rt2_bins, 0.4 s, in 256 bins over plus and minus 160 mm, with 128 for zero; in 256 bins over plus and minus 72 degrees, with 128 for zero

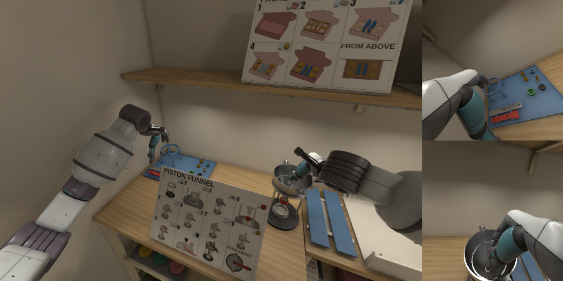R 643 -262 248, 34 29 -90, 79 -61 10, 0, tips 22 46 153, 25 71 155, 9 55 83. L 780 331 227, 0 7 -100, -100 3 1, 119, tips 22 30 142, 30 -146 143, 5 -146 144. Base. Camera 139 9 696, 85 9 -52, 10 -99 0

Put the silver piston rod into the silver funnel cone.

0 128 128 125 128 128 128 255 127 125 128 128 130 129 128 128 128 128 128 128 128 128 128 0 128 128 128 128 128 128 128 128 128 128 128 128
